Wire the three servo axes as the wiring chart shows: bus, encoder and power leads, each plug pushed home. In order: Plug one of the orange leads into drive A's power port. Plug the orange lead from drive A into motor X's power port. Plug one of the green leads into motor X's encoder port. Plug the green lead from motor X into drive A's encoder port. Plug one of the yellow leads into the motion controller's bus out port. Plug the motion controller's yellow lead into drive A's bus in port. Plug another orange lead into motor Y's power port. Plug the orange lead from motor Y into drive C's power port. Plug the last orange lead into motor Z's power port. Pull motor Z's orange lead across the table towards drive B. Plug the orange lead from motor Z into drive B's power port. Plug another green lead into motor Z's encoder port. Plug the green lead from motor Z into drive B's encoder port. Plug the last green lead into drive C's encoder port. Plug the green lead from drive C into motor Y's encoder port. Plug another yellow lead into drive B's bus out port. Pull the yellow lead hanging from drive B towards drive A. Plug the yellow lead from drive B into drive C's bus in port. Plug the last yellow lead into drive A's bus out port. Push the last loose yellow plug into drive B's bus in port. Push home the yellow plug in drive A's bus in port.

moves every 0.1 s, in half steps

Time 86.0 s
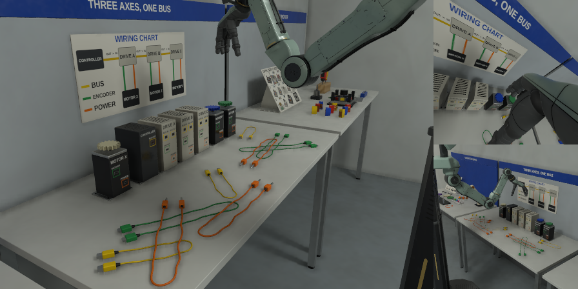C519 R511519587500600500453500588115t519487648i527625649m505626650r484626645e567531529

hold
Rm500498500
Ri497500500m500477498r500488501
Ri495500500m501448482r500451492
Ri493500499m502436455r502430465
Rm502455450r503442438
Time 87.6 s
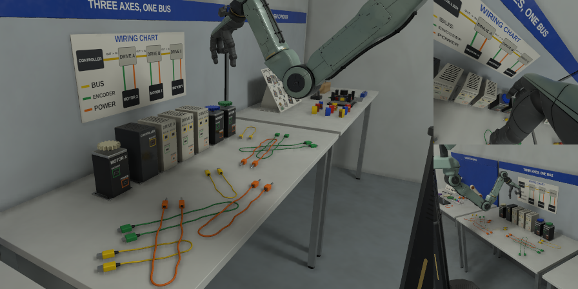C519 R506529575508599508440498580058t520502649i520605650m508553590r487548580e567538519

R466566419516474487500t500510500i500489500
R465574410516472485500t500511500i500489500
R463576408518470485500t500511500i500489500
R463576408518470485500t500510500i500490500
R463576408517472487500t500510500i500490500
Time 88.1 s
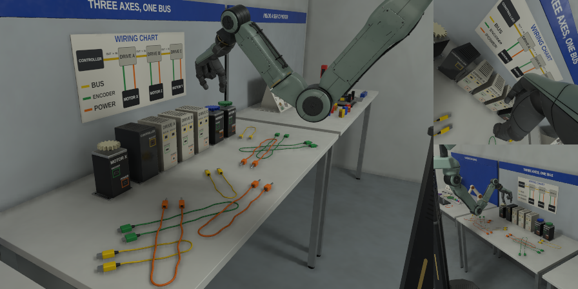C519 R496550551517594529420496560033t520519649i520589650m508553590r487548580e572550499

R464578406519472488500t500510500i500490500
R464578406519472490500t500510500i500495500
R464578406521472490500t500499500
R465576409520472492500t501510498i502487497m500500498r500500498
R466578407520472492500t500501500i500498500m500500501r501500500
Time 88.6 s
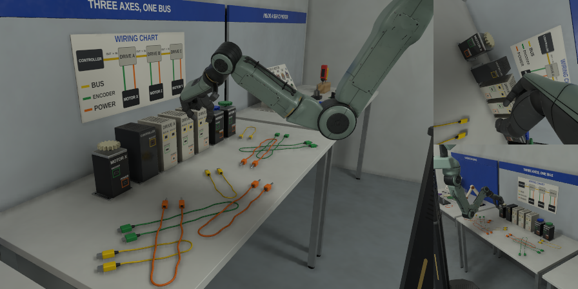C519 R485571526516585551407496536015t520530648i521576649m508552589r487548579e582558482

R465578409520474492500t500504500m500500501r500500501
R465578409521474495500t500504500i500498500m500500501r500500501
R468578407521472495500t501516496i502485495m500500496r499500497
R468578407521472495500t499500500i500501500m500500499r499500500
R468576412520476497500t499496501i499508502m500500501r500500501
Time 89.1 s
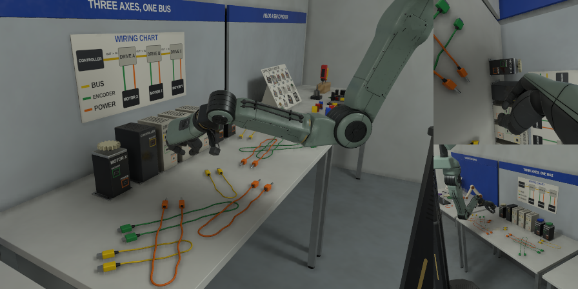C519 R475592501506570571401498510007t520537647i521573648m508552588r486548579e587561472

R471574417518478498500
R474566426515478499500
R476560438513480498500
R481552448511484500500
R485544458508488501500
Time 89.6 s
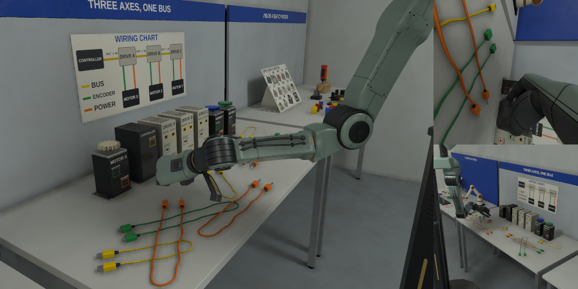C519 R468609483494559581400500493015t519532649i521580650m508552590r487548580e585559465

R488538470506492500500
R490532479504494499500
R495520490
R499506497
hold
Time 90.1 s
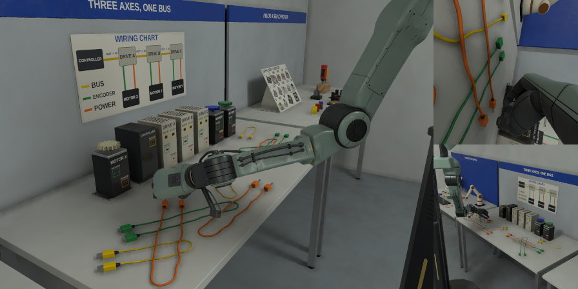C519 R467614479491556582401500489015t519532649i521580650m508552590r487548580e581557463

hold
R501500503
R511502506
R522504510
R527516514500498500500
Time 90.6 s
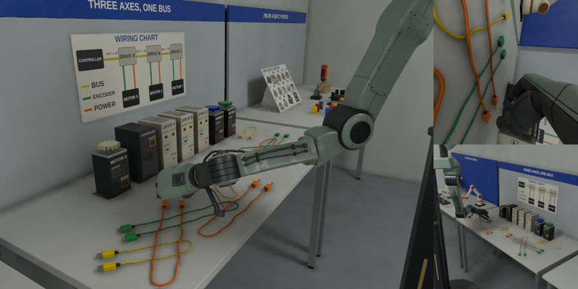C519 R469615480491557582401500489015t519532649i521580650m508552590r487548580e584559464

R527528514
R518532509
R509532503
R504526501
R500516500
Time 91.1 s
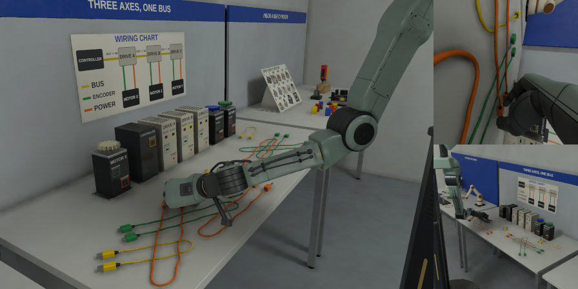C519 R473623483490557582401500488015t519532649i521580650m508552590r487548580e587560465

R500508500
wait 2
Rt500502500i500498500
Rt500506500i500495500
Ri500495500
Ri500494500
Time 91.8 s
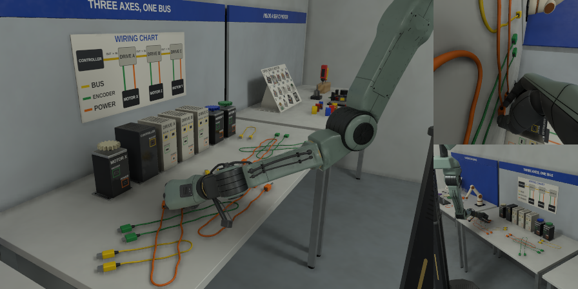C519 R473624482490557582401500488008t519537649i521576650m508552590r487548580e587560465

Rt500504500i501494500
Rt500504500i501494500
Rt500500499i500498500
Rt501506498i501492497m500500498r500500499
Rt501513496i502486495m500499496r500500496
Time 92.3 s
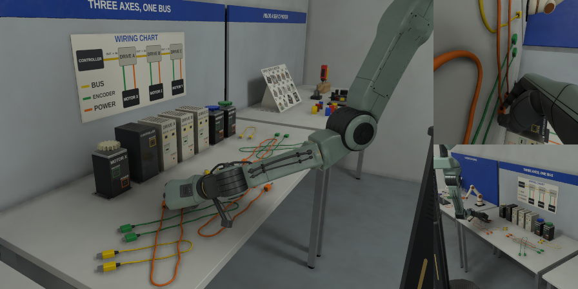C519 R473624482490557582401500488004t519538648i521571651m508552589r487548580e587560465

Rt502518495i503483494
Rm500500496r500500496
Rt502518494m500500496r500500497
Rm500500496r500500497
Ri503483494m500500496r500501497
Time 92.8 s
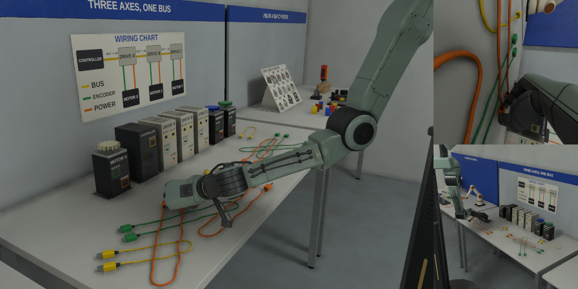C519 R473624482490557582401500488002t519540648i522570650m508552583r487548574e587560465

hold
Rt503516495m500500496r500501497
hold
Rm500501497r500501497
R500498500
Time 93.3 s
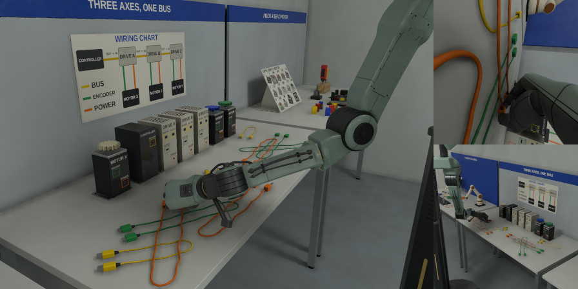C519 R473624483490557582401500488002t519540648i522570650m508552578r487550570e587560465

R501488503500498500500
R502474507m500501499r500501499
R503458516499494502500
R505446527500490500500
R509438544500484500500
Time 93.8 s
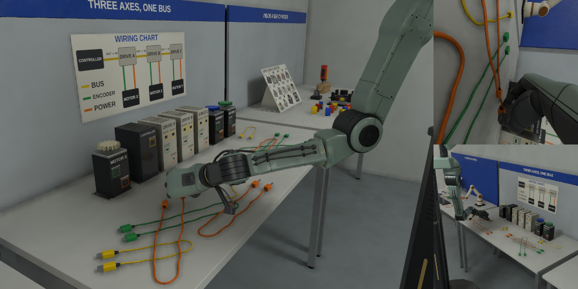C519 R474617485487557581401500484003t519540648i522570650m508554576r487551568e593563468

R511436557500478500500
R513446564502474501500
R510458565502474501500
R511466564502476501500
R510472561502478501500
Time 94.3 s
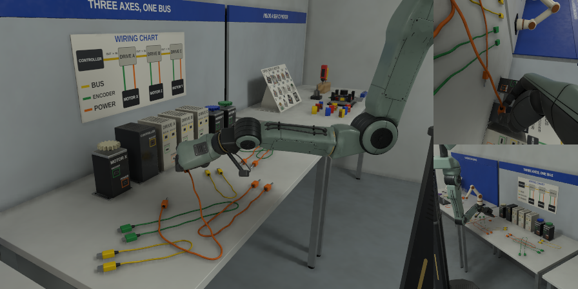C519 R476601502468557576408500461003t519540648i522570650m508554576r487551568e607567476

R509484557502478501500t504516495
R508492554500480500500
R509494552500480500500
R509494552502480501500
R508500554500482500500
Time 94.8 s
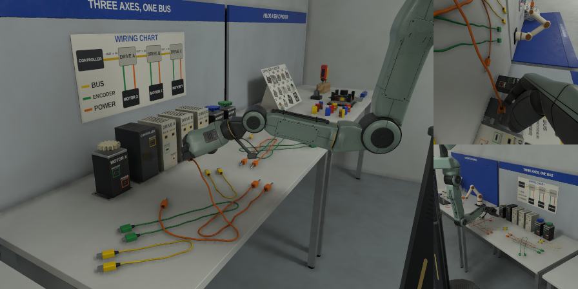C519 R478598517453556568418500443003t520540648i522570650m508554576r487551568e612567479

R506508553500482500500
R504512553500480500500
R503512555500480500500
R505516557500480500500
R504528563500476500500
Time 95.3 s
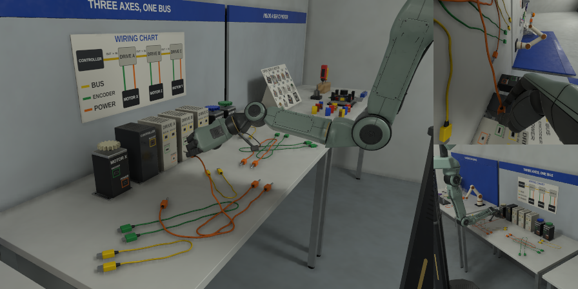C519 R479602532441557557430500428003t520540648i522570650m508554576r487551568e609567484

R500534570500476500500
R494540568500478500500
R491544560501480498500
R488540549501486498500
R484532537500490500500
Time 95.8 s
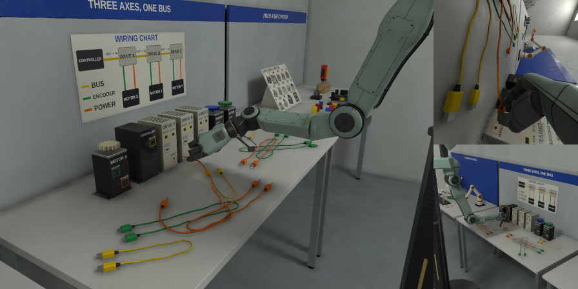C519 R477612549430556545446500416003t521540648i522570650m508554576r487551568e597562498

R485524524
R486516514501498498500
R493508508
hold
R500500500
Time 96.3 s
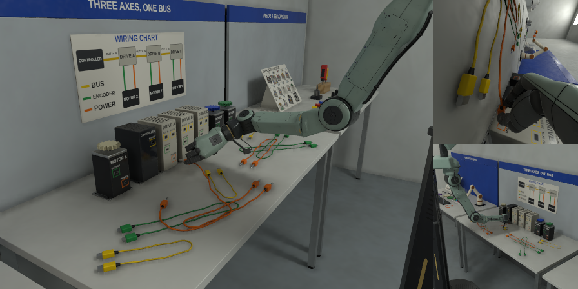C519 R474616553429556543448500415003t521540648i522570650m508554576r487551568e592559503

hold
hold
R495500502500498500500
R489500507500496500500
R488500510500496500500
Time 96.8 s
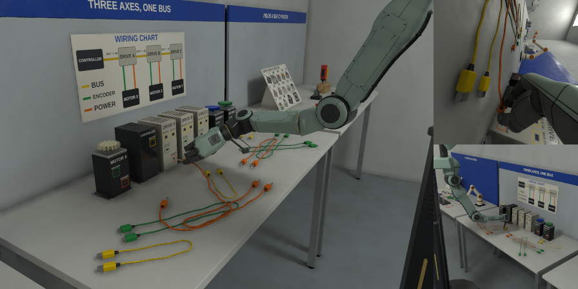C519 R472617554429556542450500414003t521540648i522570650m508554576r487551568e590558505

R488498509500496500500
R486498508
R486500508
R489500507
R492500504
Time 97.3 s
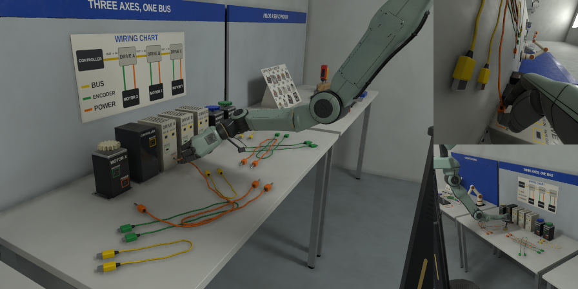C519 R469617556428556541451500413003t521540648i522570650m508554576r487551568e586555508

R492498504
R494498504
R497500503
hold
hold
hold
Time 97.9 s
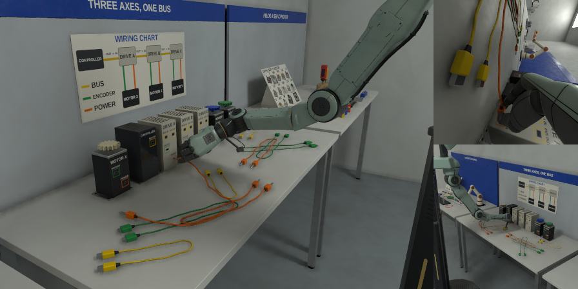C519 R468616556428556541451500413003t521540648i522570650m508554576r487551568e585554509

R494500504t503526491i504474489
R488500509t505534486i506466483
R486498510t505535485i507465482
R487498512i507464482
R484498513
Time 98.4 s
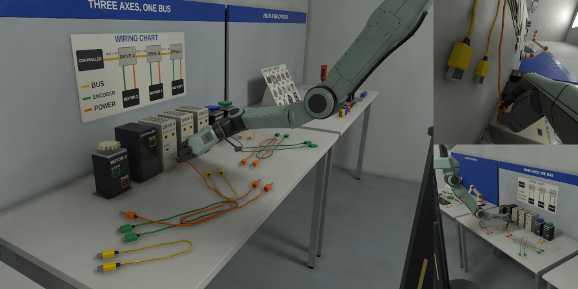C519 R466616558428556540451500413002t521541648i521570650m508554576r487551568e582551512

R483498513
R484498513
R482498515
R479498518
R475496521t502535485
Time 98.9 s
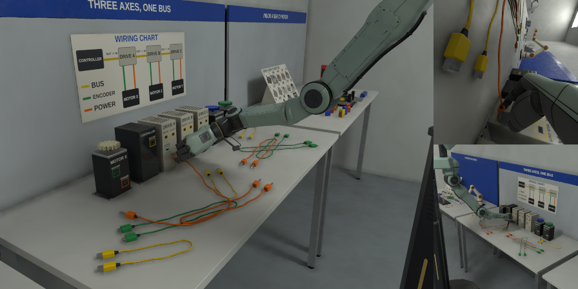C519 R464616559428557540451500413002t522541648i522570650m508554576r487551568e578548514

R478498520
R482496515
R482498515
R481500517
hold
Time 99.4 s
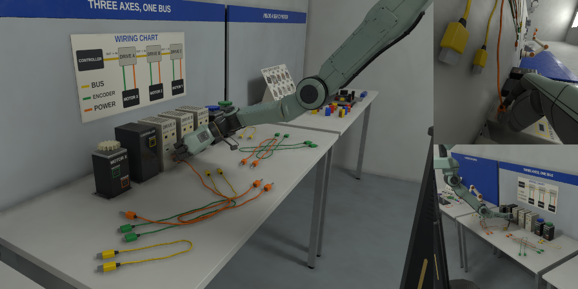C519 R462616560428557540451500413002t522541648i522570650m508554576r487551568e576546516

hold
R488500510t501527490i504472488
R493500506t500509497i501490497
R497502503t500499500i499500500
R500502500i499500500
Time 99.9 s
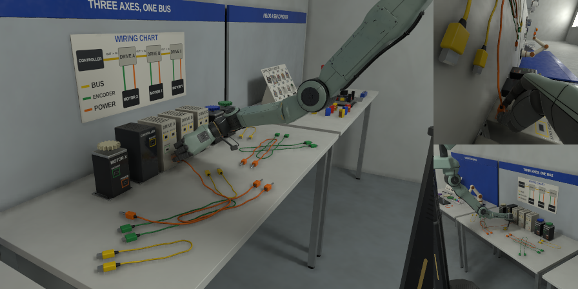C519 R462616560428557540451500413004t522540648i522571651m508554576r487551568e577548515

R500500500i500500499
Rt500499500i500500499
Rt500498500i499502500
Rt500493500i499507500m500499503r500499503
Rt499493500i498509499m500498505r500498507
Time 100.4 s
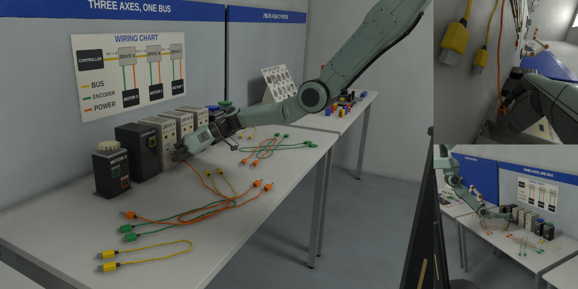C519 R462616560428556541451500413009t521537648i522575650m508554577r487551568e578548515

Rt499496500i499505499m500499509r500497508
Ri499501500m500501506r500499507
R510496497t499500500m500500503r500499505
R520490492502500501500m500500503r500500503
R525484479504502499500m500500503r500500502
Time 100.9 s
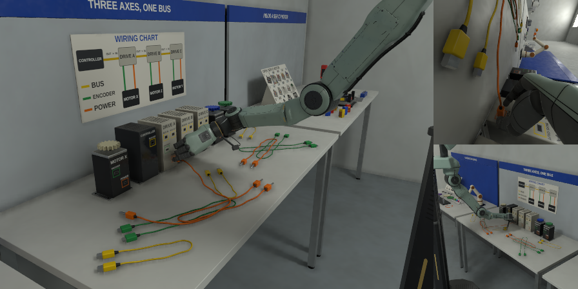C519 R464615559428556541451500413015t520532648i520580650m508552585r487548579e581551512

R523476466504504499500
R520476450506508496500m500500503
R513476436507514492500
R510476433506518489500
R521482444500522487500
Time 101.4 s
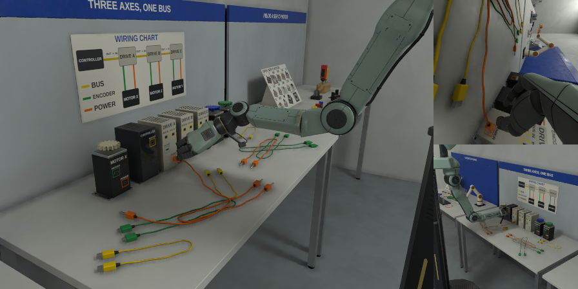C519 R470609545436558551443508419015t520532648i520580650m508552589r487549580e593561497

R531490456493528485500
R542496473488528487500
R556502493486526491500
R562508506484522496500
R555510512487514502500
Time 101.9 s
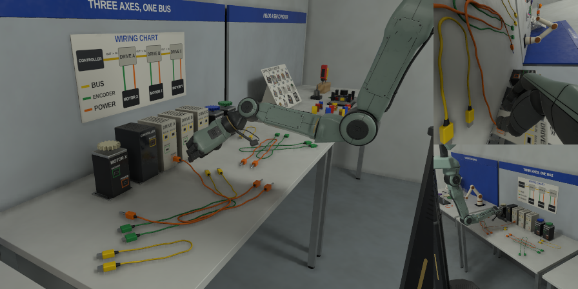C519 R484609540456570557425507434015t520532648i520580650m508552589r487549580e604565488

R545510512493506506500
R533508510498502510500
R519506505501500509500
R508502503501500504500
hold
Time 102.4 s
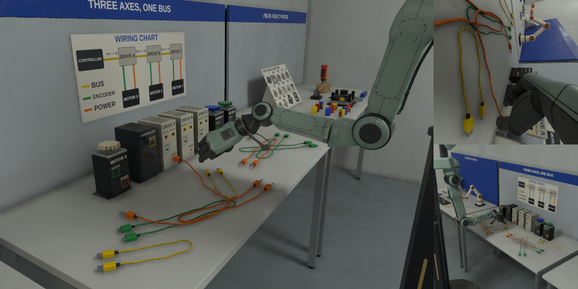C519 R491610542453568556423500436015t520532648i520580650m508552589r487549580e611567485

hold
hold
B501500502
B503500509
B505500519
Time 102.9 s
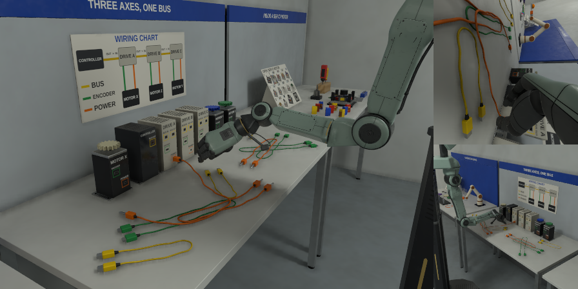C519 R491610541453568556424500435015t520532648i520580650m508552589r487549580e610567485

B508500529
R498502499 B511500538
B513501545
B514501552
R499500497 B516501556
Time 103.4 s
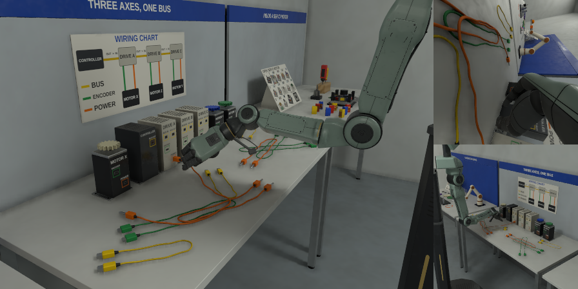C519 R476610523445568547435500424015t520532648i520580650m508552589r487549580e603567487

B517501559
B518501562
B518501563
B517501561
B516501558
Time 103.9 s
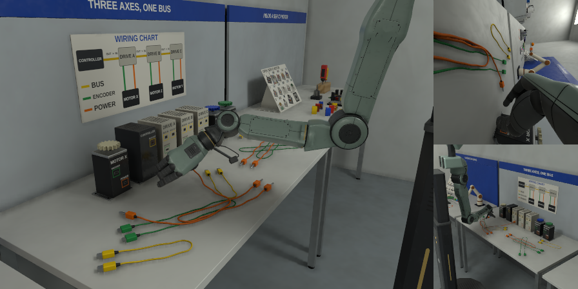C519 R461610494436568535453500412015t520532648i520580650m508552589r487549580e592567486

B515501554
B514501548
B512501541
B510501533
R501498503 B507500524
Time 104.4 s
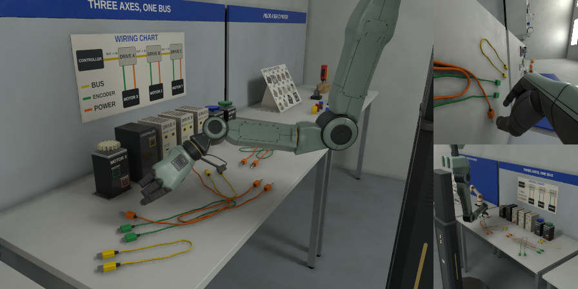C519 R452611466430568521471500404015t520532648i520580650m508552589r487549580e584567484

B504500514
R501498503
hold
hold
hold
